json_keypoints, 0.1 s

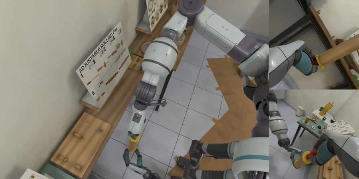R 525 151 945, 2 1 -100, -2 100 1, 12, tips 21 34 153, 23 77 155, 9 55 79. L 528 160 643, 57 -82 3, -82 -57 2, 18, tips 21 -38 153, 29 -74 155, 6 -78 155. Base. Camera 447 449 1804, 19 -52 -83, -91 -42 6
{"right": {"points": [522.3, 149.5, 1064.7, 525.2, 135.3, 944.5, 524.6, 167.0, 944.9], "thumb": [20.6, 34.1, 153.4], "index": [23.4, 77.3, 155.3], "middle": [8.9, 55.2, 78.9]}, "left": {"points": [459.5, 258.3, 640.0, 512.2, 148.9, 643.7, 543.3, 170.4, 643.1], "thumb": [20.5, -38.0, 153.1], "index": [29.0, -74.4, 154.8], "middle": [6.2, -77.9, 154.8]}, "base": [0.0, 0.0, 0.000]}

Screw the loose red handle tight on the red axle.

{"right": {"points": [521.2, 147.9, 1064.7, 522.2, 140.3, 944.5, 525.8, 159.9, 944.9], "thumb": [22.8, 47.6, 150.5], "index": [25.7, 64.6, 152.1], "middle": [8.9, 55.3, 78.8]}, "left": {"points": [459.4, 258.0, 640.7, 518.2, 152.8, 644.2, 537.1, 165.9, 643.8], "thumb": [25.2, -63.6, 144.3], "index": [29.0, -57.7, 148.8], "middle": [6.4, -69.1, 151.4]}, "base": [-0.1, 0.1, 0.000]}
